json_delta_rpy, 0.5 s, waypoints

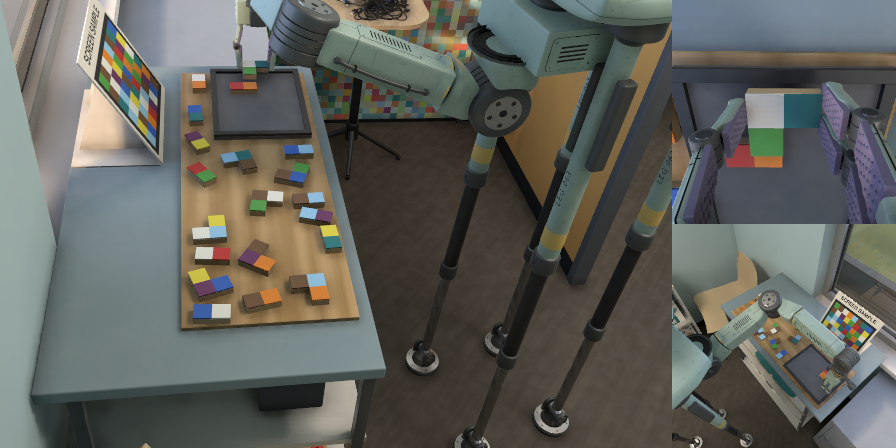R 531 -448 63, 0 1 -100, -98 20 0, 55. Base. Camera 943 936 879, -32 -68 -66, -93 35 9

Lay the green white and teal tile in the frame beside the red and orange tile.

{"arm": {"position": {"x": 1.0, "y": 1.9, "z": -11.4}, "grip": 0.38}}
